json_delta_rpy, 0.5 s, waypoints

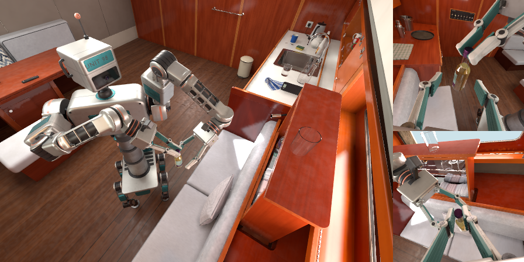R 497 316 239, 27 74 -62, 94 -34 0, 18. L 494 341 166, 39 -79 -47, -90 -44 -1, 79. Camera 914 286 842, -63 17 -76, 23 97 3

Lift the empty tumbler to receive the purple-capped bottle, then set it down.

{"right": {"position": {"x": -0.2, "y": 0.1, "z": 0.5}, "rotation": {"roll": 0.1, "pitch": -0.1, "yaw": -0.1}, "grip": 0.05}, "left": {"position": {"x": 23.8, "y": 104.1, "z": 31.3}, "rotation": {"roll": 1.1, "pitch": 1.8, "yaw": 17.8}, "grip": 0.68}}
